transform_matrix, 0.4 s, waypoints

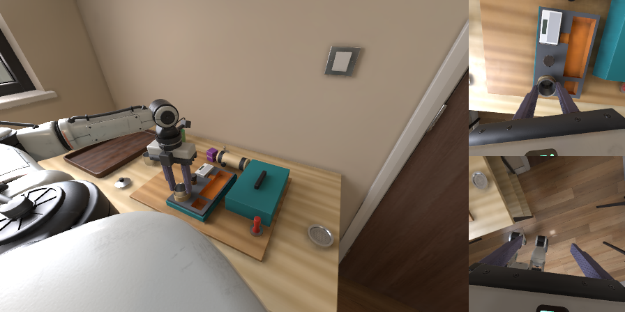R 336 -160 1002, 0 0 -100, 0 -100 0, 128. L 237 539 844, 0 -1 -100, 67 -74 0, 46. Base. Head 54 34. Camera 122 72 1277, 48 67 -57, 81 -58 0
right matrix: 1.000 0.000 0.000 0.336 0.000 -1.000 0.000 -0.160 0.000 0.000 -1.000 1.002; gripper: 0.128
left matrix: 0.740 0.673 0.000 0.237 0.673 -0.740 -0.005 0.539 -0.003 0.004 -1.000 0.844; gripper: 0.046
base: 0.000 0.000 0.000
head: 0.947 0.601

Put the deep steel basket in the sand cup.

left matrix: 0.740 0.673 0.001 0.237 0.673 -0.740 -0.005 0.539 -0.003 0.004 -1.000 0.836; gripper: 0.038
head: 0.944 0.601
